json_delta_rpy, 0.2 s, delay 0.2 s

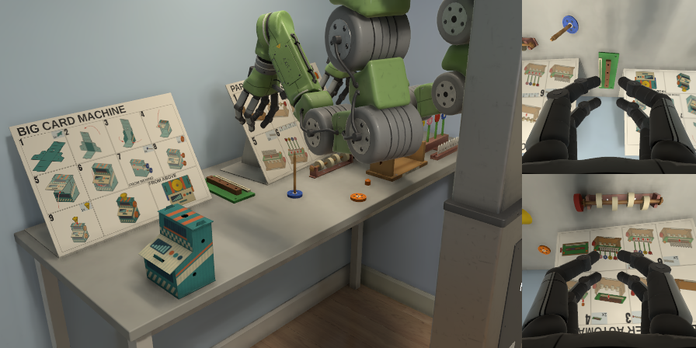R 563 -306 1012, 34 0 -94, 0 100 0, 24, tips 18 -20 146, 18 20 147, -18 20 146, -18 -20 147. L 506 79 1038, 34 0 -94, 0 100 0, 24, tips 19 20 147, 18 -20 147, -18 -20 147, -18 20 147. Base. Camera -484 999 1426, 67 -64 -37, -70 -72 -3

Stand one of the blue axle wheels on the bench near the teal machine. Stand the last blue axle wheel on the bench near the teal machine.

{"right": {"position": {"x": -9.1, "y": -44.1, "z": -5.2}}, "left": {"position": {"x": -3.6, "y": -17.1, "z": -8.3}}}
